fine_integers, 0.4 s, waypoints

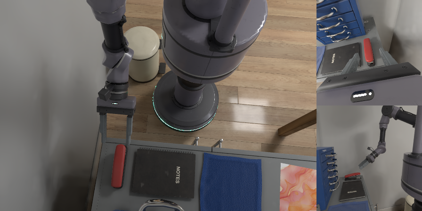R 281 447 115, 0 78 -63, 100 0 0, 66. Camera 138 594 879, 2 -34 -94, -100 -9 1
28103,44715,11465,-16933,-16872,-8059,6638

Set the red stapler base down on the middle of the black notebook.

27331,51581,5201,-16947,-16868,-8067,6638
